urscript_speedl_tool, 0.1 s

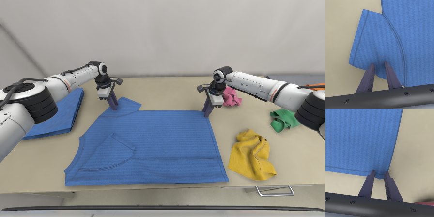R 252 553 432, 0 100 0, -2 0 100, 28. L -293 553 485, 0 100 1, 2 1 -100, 29. Base. Head 0 50. Camera 1368, 0 77 64, 100 0 0

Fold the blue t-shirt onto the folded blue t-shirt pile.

speedl(in_tool([-0.001, -0.016, -0.002, -0.03, 0.01, 0.01]), a=5) # right
rq_move(219) # right
speedl(in_tool([-0.001, 0.015, -0.001, -0.08, 0.00, 0.01]), a=5) # left
rq_move(216) # left
set_base([0.000, 0.000, 0.00])
set_head([0.00, 0.00])
